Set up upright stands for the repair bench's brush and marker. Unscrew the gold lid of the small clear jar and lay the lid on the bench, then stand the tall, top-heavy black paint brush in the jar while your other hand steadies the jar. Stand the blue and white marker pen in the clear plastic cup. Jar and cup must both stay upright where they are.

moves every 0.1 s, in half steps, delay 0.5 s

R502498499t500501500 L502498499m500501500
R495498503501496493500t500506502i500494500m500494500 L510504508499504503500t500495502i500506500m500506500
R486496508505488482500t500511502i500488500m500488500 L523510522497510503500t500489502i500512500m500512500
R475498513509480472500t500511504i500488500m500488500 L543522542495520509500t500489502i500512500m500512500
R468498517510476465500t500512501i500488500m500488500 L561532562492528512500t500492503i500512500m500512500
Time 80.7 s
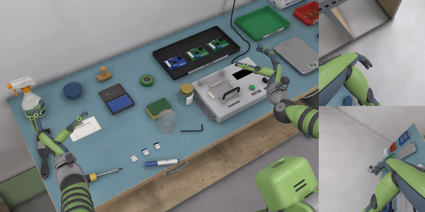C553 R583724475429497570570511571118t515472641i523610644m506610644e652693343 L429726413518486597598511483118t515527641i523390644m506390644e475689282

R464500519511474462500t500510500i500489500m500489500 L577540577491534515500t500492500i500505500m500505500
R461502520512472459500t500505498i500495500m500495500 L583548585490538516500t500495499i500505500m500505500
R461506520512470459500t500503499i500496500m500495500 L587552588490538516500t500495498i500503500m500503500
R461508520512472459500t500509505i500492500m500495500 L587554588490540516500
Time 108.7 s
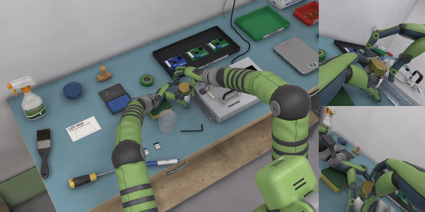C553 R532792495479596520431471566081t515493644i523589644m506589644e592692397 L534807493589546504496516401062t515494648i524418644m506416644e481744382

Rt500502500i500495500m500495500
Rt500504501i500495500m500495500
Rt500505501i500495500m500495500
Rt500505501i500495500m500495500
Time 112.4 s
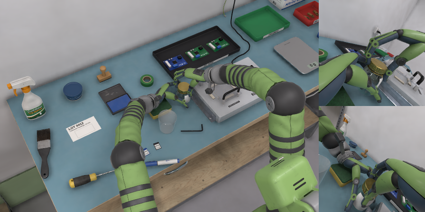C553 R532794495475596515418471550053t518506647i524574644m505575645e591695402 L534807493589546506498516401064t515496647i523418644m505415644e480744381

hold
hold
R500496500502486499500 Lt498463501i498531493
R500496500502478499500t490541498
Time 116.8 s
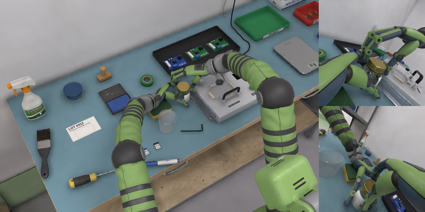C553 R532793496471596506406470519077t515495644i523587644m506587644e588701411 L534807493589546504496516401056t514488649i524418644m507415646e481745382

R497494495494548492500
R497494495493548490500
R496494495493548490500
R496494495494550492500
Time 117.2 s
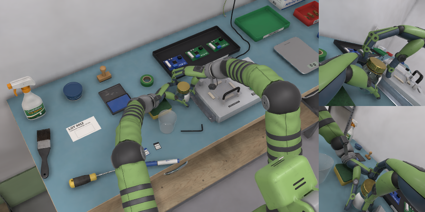C553 R532793496476596512414474544077t515495644i523587644m506587644e589696404 L534807493589546504496516401057t515489649i524418644m507415646e481745382

R494496496494550492500
R495494498492550493500
R495494498492548493500
R497494497493548494500
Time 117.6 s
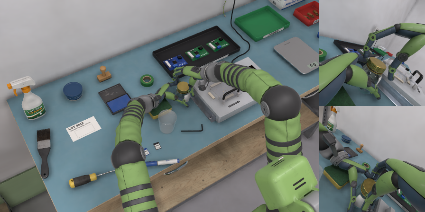C553 R532792495484598513428480567077t515495644i523587644m506587644e587693397 L534807493589546504496516401057t515489648i524418644m507416646e481745382

R497494497494550496500
R497494497497550497500
R497494497499550498500
R497496497502546499500
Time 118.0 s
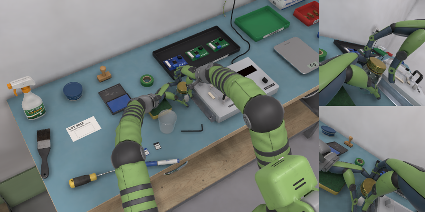C553 R532792495492599512449486585077t515495644i523587644m506587644e573694388 L534807493589546504496516401057t515489648i524418644m507416646e481745382

R498498496502540499500
R499498498502530499500
hold
R499498498500508500500
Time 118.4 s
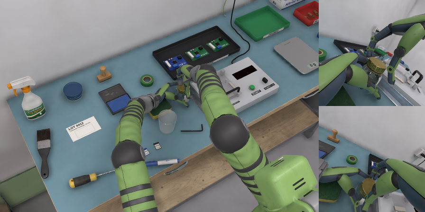C553 R532792495497600509473490596077t515495644i523587644m506587644e551703378 L534807493589546504496516401057t515489648i524418644m507416646e481745382

hold
R501498497
hold
hold
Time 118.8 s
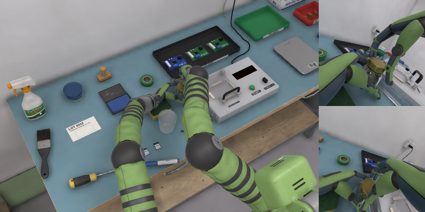C553 R532791495499599511494489599077t515495644i523587644m506587644e535716371 L534807493589546504496516401057t515489648i524418644m507416646e481745382

hold
hold
R504500498
hold
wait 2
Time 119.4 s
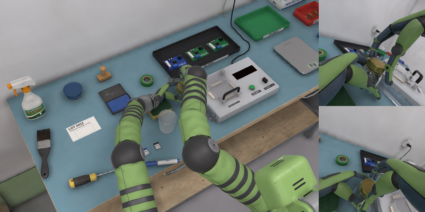C553 R531791495500599510496490599077t515495644i523587644m506587644e533718371 L534807493589546504496516401057t515489648i524418644m507416646e481745382

hold
R496502500
R491506500
R491508500
R496506500
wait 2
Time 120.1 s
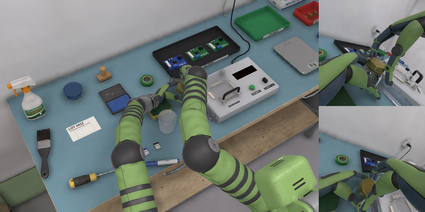C553 R532792495500599510496490599077t515495644i523587644m506587644e533718371 L534807493589546504496516401057t515489648i524418644m507416646e481745382

hold
Rt500505501i500495500m500495500
hold
Rt500505501i500495500m500495500
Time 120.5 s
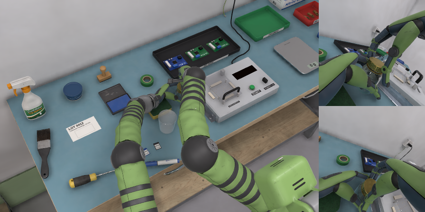C553 R530793495500599510496490599077t515495644i523587644m506587644e532719371 L534807493589546504496516401057t515489648i524418644m507416646e481745382

Rt500499500i500495500m500495500
Rt500499500i500495500m500495500
Ri500495500m500495500
Ri500495500m500495500
Ri500495500m500495500
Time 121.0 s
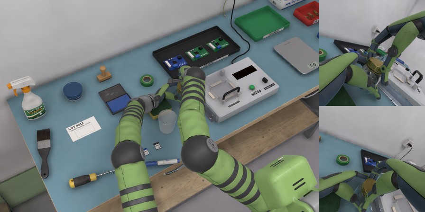C553 R530793495500599510496490599069t515499645i523583644m506583644e532719371 L534807493589546504496516401057t515489648i524418644m507416646e481745382

Rt500507502m500497499
Rt501526504i498485496m500492497
Rt501545502i497475492m500487495
Rt502548500i497471490m500484494
R501500497500496500500t502547499i497467489m499480494
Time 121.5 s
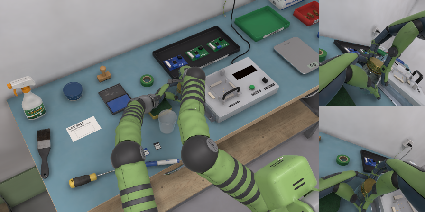C553 R530793495500599510496489599063t515498645i523576644m506576644e532719371 L534807493589546504496516401057t515489648i524418644m507416646e481745382

R501500497500492500500
R502500499500484500500
R502500499500478500500i497466488m500479493
R502500499500470500500
R504500498500466500500e579436538
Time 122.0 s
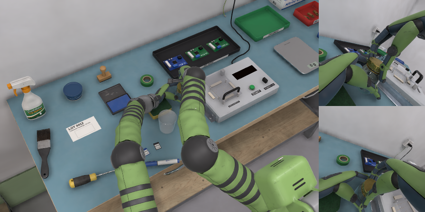C553 R530793495499599510496490599053t514507647i523575644m506576644e532719371 L534807493589546504496516401057t515489648i524418644m507416646e481745382

R504500498498470501500
R502500499498480501500
hold
Lm499517496
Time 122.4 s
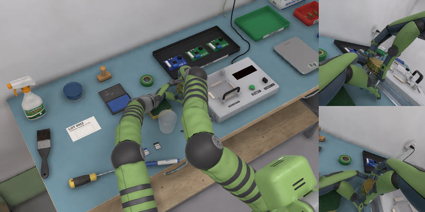C553 R530793495499599511489489599051t514510648i523575644m505576644e536715372 L534807493589546504496516401057t515489648i524418644m507416646e481745382

hold
hold
R502500499500490500500
R502500499500480500500
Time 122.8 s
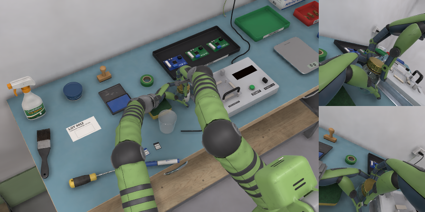C553 R531793495497599510474489596051t514510648i523575644m505576644e547706377 L534807493589546504496516401057t515489648i524418644m507416646e481745382

R504500498500468500500
R504500498500458500500
R502500499498452501500
R503500501498448501500e598472565
